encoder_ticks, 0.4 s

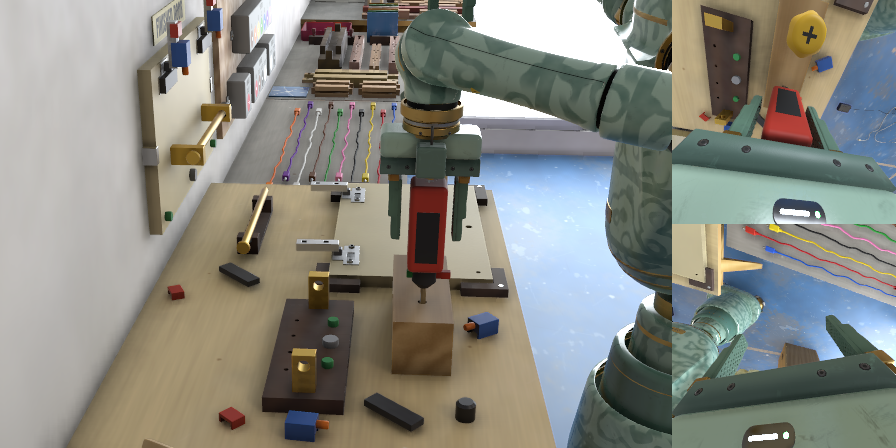R joints 124 65 -86 105 -130 146 -48, 438 -344 281, -1 1 -100, 57 -82 -1, 110. L joints 125 81 -105 104 -125 120 -104, 433 464 166, 1 -1 -100, -100 -8 -1, 60. Torso joints 269. Base. Camera 390 1494 593, 13 -92 -38, -99 -14 0
3462,2783,1072,3246,567,3705,1499,110,3465,2975,856,3227,623,3417,863,60,269,0,0,2048

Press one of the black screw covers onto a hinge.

3462,2783,1072,3246,567,3705,1499,110,3532,2948,875,3189,575,3549,778,60,269,0,0,2048
